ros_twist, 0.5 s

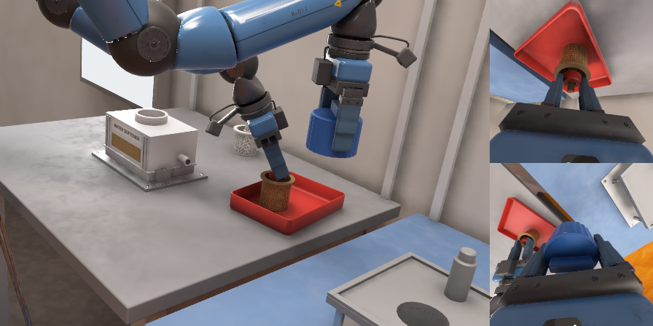R 580 -274 219, 0 0 -100, -35 -94 0, 83. L 611 -97 86, 44 -17 -88, 37 93 0, 32. Base. Camera 40 -906 461, 49 80 -35, 87 -48 12

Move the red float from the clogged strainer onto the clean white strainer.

right_twist: {linear: {x: 0.000, y: 0.000, z: 0.000}, angular: {x: 0.00, y: 0.00, z: 0.00}}
right_gripper: {position: 0.070}
left_twist: {linear: {x: 0.002, y: 0.002, z: 0.058}, angular: {x: 0.00, y: 0.00, z: 0.00}}
left_gripper: {position: 0.000}
cmd_vel: {linear: {x: 0.000, y: 0.000}, angular: {z: 0.000}}
